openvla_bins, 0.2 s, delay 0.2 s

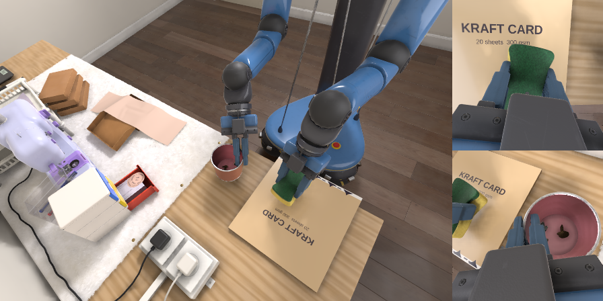R 43 27 637, 7 99 14, -99 5 14, 11. L 164 89 597, -18 76 62, -68 -55 48, 48. Camera 1382, -14 -55 -82

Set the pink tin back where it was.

110 147 125 130 134 134 0 128 128 128 128 128 128 124
